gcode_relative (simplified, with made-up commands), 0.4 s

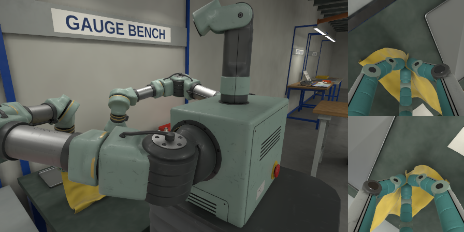R 568 -22 997, 30 -1 -95, -95 3 -30, 4, tips 0 -9 147, 8 6 147, -9 6 147. L 575 182 998, 30 -2 -95, 95 -3 30, 4, tips 0 10 147, 9 -6 147, -8 -6 146. Base. Camera -167 452 1372, 62 -74 -26, -77 -64 0

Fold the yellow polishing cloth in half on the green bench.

T1 G91 G1 X22.4 Y-0.4 Z-20.1 A0.1 B-1.5 C0.0 S1.8
T2 G91 G1 X22.4 Y-0.7 Z-20.4 A0.0 B-1.6 C0.0 S2.2
